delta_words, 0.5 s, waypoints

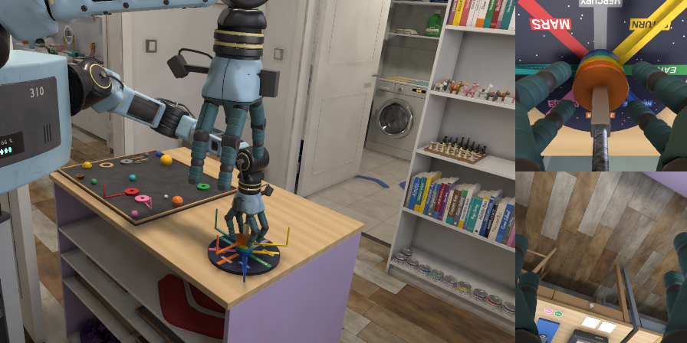R -20 182 517, 0 100 0, 30 0 95, 112, tips 19 -66 131, 19 66 131, -19 66 131, -19 -66 131. L 18 559 992, 1 100 0, 73 0 -69, 47, tips 19 32 131, 19 -31 131, -19 -31 131, -19 31 131. Base. Camera 1400, 3 35 94, 100 -9 0

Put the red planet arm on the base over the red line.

R right 0 L up 98 close 1t500500500i500500500m500500500r500500500 B500500500
